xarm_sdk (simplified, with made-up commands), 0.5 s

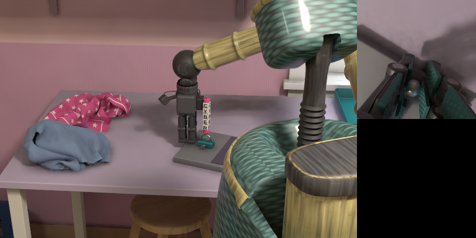R 782 -15 43, 0 0 -100, 90 -44 0, 18. Camera -774 502 870, 86 -27 -43, -30 -95 -1
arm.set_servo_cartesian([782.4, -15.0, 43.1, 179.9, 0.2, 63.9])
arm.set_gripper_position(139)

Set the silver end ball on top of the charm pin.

arm.set_servo_cartesian([782.8, -15.7, 102.0, 179.9, 0.1, 74.4])
arm.set_gripper_position(96)
